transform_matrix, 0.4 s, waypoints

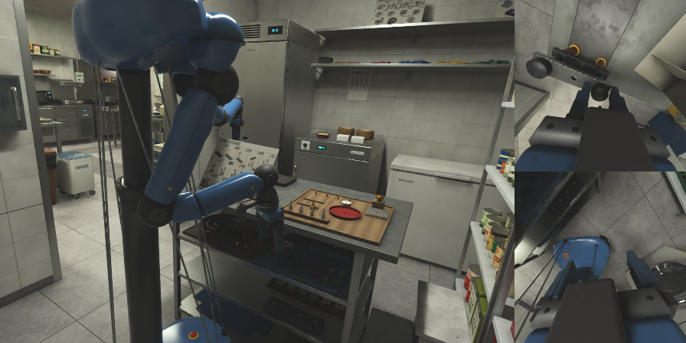R 269 -215 918, 15 0 -99, 8 -100 1, 94. L 462 736 1099, 0 1 -100, -64 -77 -1, 38. Base. Camera -126 -982 1383, 38 89 -26, 92 -38 5
right matrix: 0.986 0.076 0.150 0.269 0.076 -0.997 0.001 -0.215 0.150 0.010 -0.989 0.918; gripper: 0.094
left matrix: 0.767 -0.641 0.004 0.462 -0.641 -0.767 0.008 0.736 -0.002 -0.009 -1.000 1.099; gripper: 0.038
base: 0.000 0.000 0.000

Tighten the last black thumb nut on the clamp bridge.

left matrix: 0.981 0.196 0.002 0.462 0.196 -0.981 0.009 0.735 0.004 -0.008 -1.000 1.099
